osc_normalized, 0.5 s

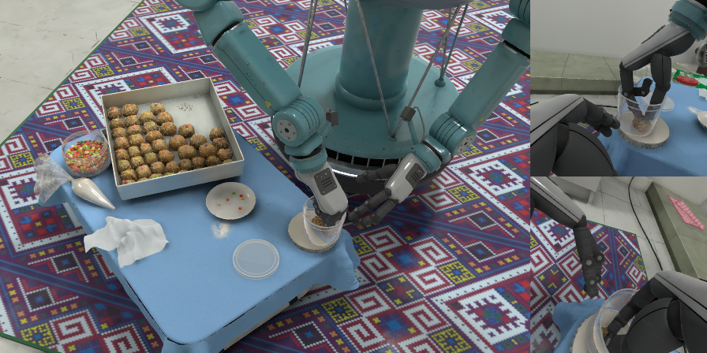R 419 -28 49, -22 -12 -97, 63 75 -23, 0, tips 15 37 125, 16 56 125, 6 44 70. L 344 31 40, 5 -76 -65, -100 -6 -1, 95, tips 15 8 124, 21 -102 125, 4 -102 126. Camera 1102 39 851, -67 -18 -72, -28 96 2

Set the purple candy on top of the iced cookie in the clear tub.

[0.000, 0.000, 0.000, 0.000, 0.000, 0.000, 0.97, -0.001, -0.006, -0.002, 0.000, 0.000, 0.000, 0.000, 0.000, 0.000, 0.345, 0.188, 0.006, -0.001, -0.002, -0.104, -0.98, 0.000, 0.000, 0.000, 0.000, 0.000, 0.000, 0.000, 0.000, 0.000]
